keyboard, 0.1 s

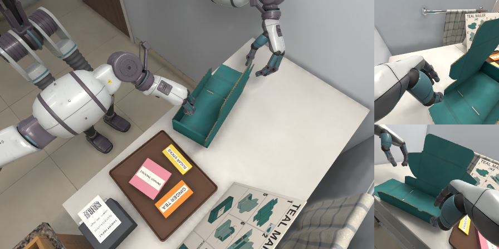R -26 714 441, 18 97 17, 88 -8 -48, 35, tips 21 31 153, 30 86 155, 6 86 155. L 255 699 593, -42 87 -27, -65 -7 76, 34, tips 22 -30 153, 30 -85 155, 6 -85 154. Base. Camera 820, 0 89 45, 100 0 0

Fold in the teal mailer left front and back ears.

R> w3 i1 e2 x1 L> x1
